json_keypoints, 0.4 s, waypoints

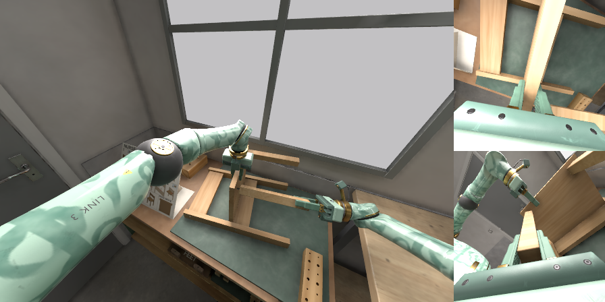R 467 -231 265, 22 98 -2, 81 -19 -55, 32. L 572 -11 271, 2 0 -100, -23 -97 0, 20. Base. Head 3 36. Camera 120 5 736, 80 5 -59, 6 -100 0
{"right": {"points": [441.0, -348.3, 267.5, 446.0, -226.2, 279.2, 487.9, -236.1, 250.8]}, "left": {"points": [569.7, -10.7, 391.2, 567.7, -30.2, 271.1, 576.8, 8.6, 271.3]}, "base": [0.0, 0.0, 0.000], "head": [0.059, 0.635]}

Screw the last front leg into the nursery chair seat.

{"right": {"points": [444.0, -349.2, 270.5, 461.3, -230.0, 273.8, 477.4, -233.7, 262.4]}, "left": {"points": [570.1, -11.0, 390.3, 570.4, -20.6, 270.2, 575.0, -1.2, 270.4]}}
